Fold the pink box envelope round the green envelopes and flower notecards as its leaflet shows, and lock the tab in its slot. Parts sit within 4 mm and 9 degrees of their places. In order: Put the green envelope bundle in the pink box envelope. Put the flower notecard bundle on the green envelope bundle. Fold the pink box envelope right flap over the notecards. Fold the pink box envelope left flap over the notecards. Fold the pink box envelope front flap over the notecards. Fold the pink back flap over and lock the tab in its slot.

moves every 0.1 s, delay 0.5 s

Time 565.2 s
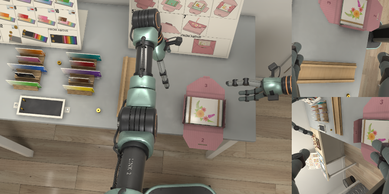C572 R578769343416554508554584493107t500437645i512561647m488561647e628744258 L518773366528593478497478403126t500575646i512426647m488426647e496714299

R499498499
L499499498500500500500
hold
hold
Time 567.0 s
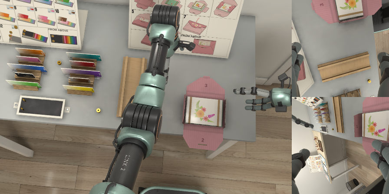C572 R582764332417554516552584488107t500437645i512561647m488561647e620743244 L525769367514597481462487408126t500575646i512426647m488426647e498714300

B482553415
B482553415
B482553415
B483551418
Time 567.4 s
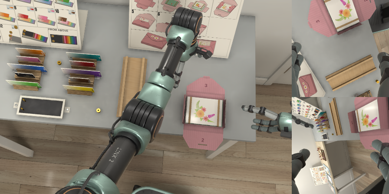C572 R587765316422554533548584477107t500437645i512561647m488561647e605743222 L538769362510597478444487418126t500575646i512426647m488426647e497714303

B484548422
B484545427
B486541435
B487536442
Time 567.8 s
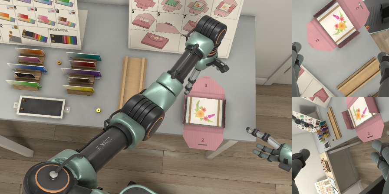C572 R587765296433554551541584466107t500437645i512561647m488561647e583743201 L551769353504597476426487434126t500575646i512426647m488426647e497713305

B489532448
B490526458
B492519469
B494514477
